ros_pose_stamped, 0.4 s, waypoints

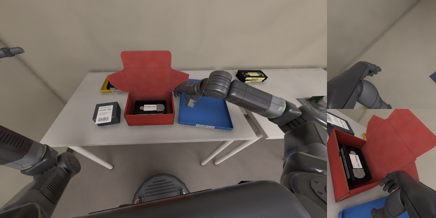R 449 -166 148, 19 -3 -98, 83 54 15, 57, tips 15 9 125, 21 84 126, 4 77 125, -12 79 122, -27 79 109. L 465 378 424, 89 -45 -1, -45 -89 -5, 96, tips 15 12 123, 21 -106 124, 4 -106 125, -13 -107 122, -28 -104 102. Base. Head -9 49. Camera 81 -12 550, 62 -10 -78, -15 -99 0
right_pose: {position: {x: 0.4494, y: -0.1659, z: 0.1479}, orientation: {x: 0.481, y: 0.871, z: 0.034, w: 0.092}}
right_gripper: {position: 0.0565}
right_thumb: {thumb_x: 0.0148, thumb_y: 0.0089, thumb_z: 0.1248}
right_index: {index_x: 0.0209, index_y: 0.0839, index_z: 0.1256}
right_middle: {middle_x: 0.0039, middle_y: 0.0769, middle_z: 0.1252}
right_ring: {ring_x: -0.0121, ring_y: 0.0788, ring_z: 0.1217}
right_little: {little_x: -0.0273, little_y: 0.0791, little_z: 0.1095}
left_pose: {position: {x: 0.4655, y: 0.3776, z: 0.4237}, orientation: {x: 0.689, y: -0.180, z: 0.687, w: 0.145}}
left_gripper: {position: 0.0960}
left_thumb: {thumb_x: 0.0150, thumb_y: 0.0120, thumb_z: 0.1231}
left_index: {index_x: 0.0211, index_y: -0.1056, index_z: 0.1242}
left_middle: {middle_x: 0.0039, middle_y: -0.1062, middle_z: 0.1253}
left_ring: {ring_x: -0.0126, ring_y: -0.1069, ring_z: 0.1215}
left_little: {little_x: -0.0282, little_y: -0.1044, little_z: 0.1022}
base: {forward: 0.0000, left: 0.0000, turn_left: 0.000}
head: {pan: -0.154, tilt: 0.862}

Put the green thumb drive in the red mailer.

right_pose: {position: {x: 0.4768, y: -0.2958, z: 0.1306}, orientation: {x: 0.299, y: 0.940, z: 0.026, w: 0.162}}
right_gripper: {position: 0.0428}
right_thumb: {thumb_x: 0.0148, thumb_y: 0.0180, thumb_z: 0.1248}
right_index: {index_x: 0.0209, index_y: 0.0746, index_z: 0.1255}
right_middle: {middle_x: 0.0038, middle_y: 0.0751, middle_z: 0.1253}
right_ring: {ring_x: -0.0121, ring_y: 0.0759, ring_z: 0.1217}
right_little: {little_x: -0.0275, little_y: 0.0780, little_z: 0.1093}
left_pose: {position: {x: 0.4648, y: 0.3771, z: 0.4241}, orientation: {x: 0.689, y: -0.179, z: 0.687, w: 0.146}}
